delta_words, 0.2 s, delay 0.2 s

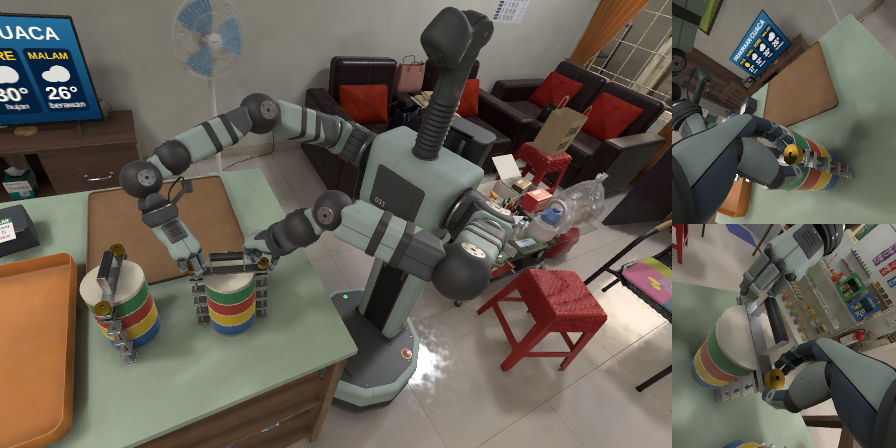R -219 596 471, 1 100 1, 76 0 -65, 29, tips 12 18 105, 20 60 105, 5 61 106, -9 35 51. L -74 595 503, -1 100 0, 85 1 -52, 29, tips 13 -19 104, 20 -60 105, 6 -60 105, -9 -34 51. Base. Camera 810, 10 67 73, 99 -15 0

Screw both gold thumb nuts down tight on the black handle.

R right 0 tipaway 0 close 2t501503500i500500500m500498500r500499504 L right 0 tipaway 0 close 2t500498500i500500500m500502500r500500504 B500500500
